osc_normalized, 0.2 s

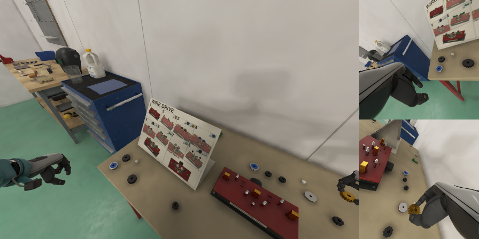R 255 -604 133, -1 0 -100, 98 22 -1, 14, tips 16 26 124, 16 66 125, 7 45 63. L 410 372 163, -1 -1 -100, -100 0 1, 9, tips 15 -29 125, 16 -64 126, 6 -43 74. Base. Camera 132 -9 601, 79 -9 -61, -11 -99 0

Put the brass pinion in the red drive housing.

[0.000, 0.000, 0.000, 0.000, 0.000, 0.000, 1.00, 0.000, 0.000, 0.000, 0.000, 0.000, 0.000, 0.000, 0.000, 0.000, 0.000, 0.000, 0.000, 0.000, 0.000, 0.000, 0.81, 0.000, 0.000, 0.000, 0.000, 0.000, 0.000, 0.000, 0.000, 0.000, -0.254, -0.222, -0.152]
